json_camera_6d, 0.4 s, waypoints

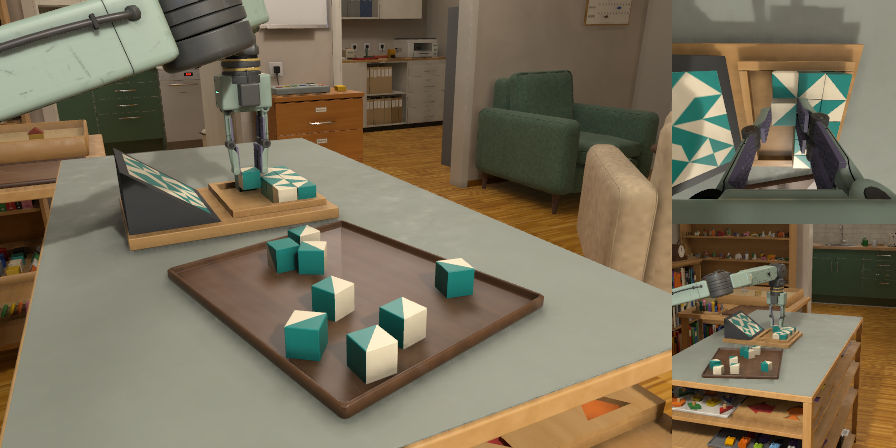R -153 -107 915, 2 95 33, 91 -15 38, 31. Base. Camera 272, -2 -94 -33
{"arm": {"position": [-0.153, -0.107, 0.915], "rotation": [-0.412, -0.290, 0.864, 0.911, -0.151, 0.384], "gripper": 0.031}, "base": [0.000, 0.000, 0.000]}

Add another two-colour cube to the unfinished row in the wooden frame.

{"arm": {"position": [-0.152, -0.102, 0.917], "rotation": [-0.412, -0.291, 0.863, 0.911, -0.153, 0.383], "gripper": 0.046}, "base": [0.000, 0.000, 0.000]}
